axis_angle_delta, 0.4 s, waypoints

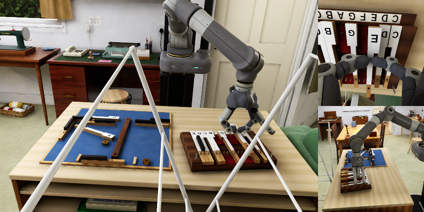R 674 217 74, 1 2 -100, -14 99 2, 5, tips 0 -16 158, 30 122 159, 0 12 160, -30 123 159. Base. Camera 1553 -67 570, -91 -3 -42, -4 100 3

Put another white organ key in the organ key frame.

position: 0.0 0.0 -1.7; rotation: 0.97 -0.22 -0.05 0.2; gripper: 0.0; thumb: 0.0 0.6 -0.4; index: 0.0 0.4 -0.4; middle: 0.0 -0.9 -0.4; ring: 0.0 0.4 -0.4
base: 0.0 0.0 0.0
